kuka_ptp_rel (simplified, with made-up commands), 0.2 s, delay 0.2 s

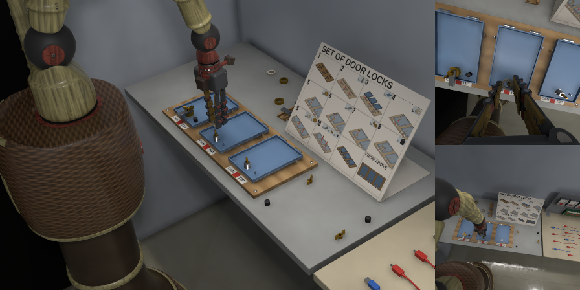R joints -3 13 46 106 2 14 153, 446 23 915, 1 1 -100, 48 -88 0, 27. Torso joints 353. Base. Camera 86 -1443 1959, 19 77 -61, 95 -31 -10

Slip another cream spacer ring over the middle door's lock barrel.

PTP_REL {A1 0.21, A2 0.32, A3 0.25, A4 -0.17, A5 0.28, A6 -0.37, A7 -0.46}
GRIP(0.2)
